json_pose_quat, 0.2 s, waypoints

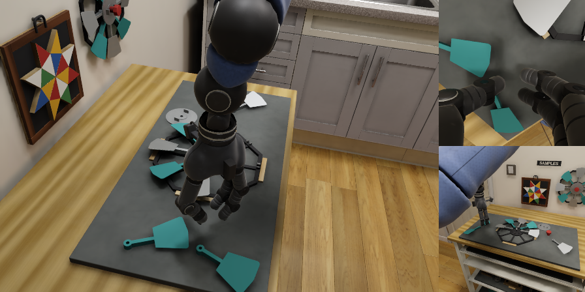R 602 -402 83, -1 -2 -100, -98 -20 1, 18, tips 0 -21 177, 15 20 178, -15 20 178. Base. Camera 804 35 609, -34 -72 -61, -92 38 7
{"arm": {"position": [0.602, -0.402, 0.083], "rotation": [0.010, 0.774, -0.633, 0.002], "gripper": 0.018, "thumb": [0.000, -0.021, 0.177], "index": [0.015, 0.020, 0.178], "middle": [-0.015, 0.020, 0.178]}, "base": [0.000, 0.000, 0.000]}

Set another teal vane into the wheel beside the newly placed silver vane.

{"arm": {"position": [0.614, -0.362, 0.079], "rotation": [0.001, 0.836, -0.549, -0.002], "gripper": 0.019, "thumb": [0.000, -0.021, 0.176], "index": [0.015, 0.021, 0.179], "middle": [-0.015, 0.021, 0.178]}}
